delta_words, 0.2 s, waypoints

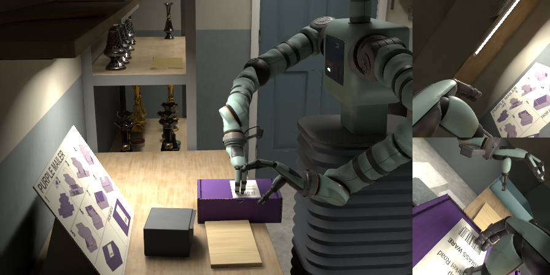R 92 565 1335, 0 100 1, 2 1 -100, 36, tips 10 12 105, 18 62 105, 3 61 105. L 109 476 1133, -90 42 -13, 42 91 6, 81, tips 12 10 103, 18 -89 104, 4 -90 105. Base. Camera 1452, 0 30 95, 100 0 0

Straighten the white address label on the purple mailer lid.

R right 33 down 3 away 1 tipnear 1 close 7t502509499i499500501m500501501 L up 2 near 13 tipaway 0t500500500i500501500m500500500 B500500500
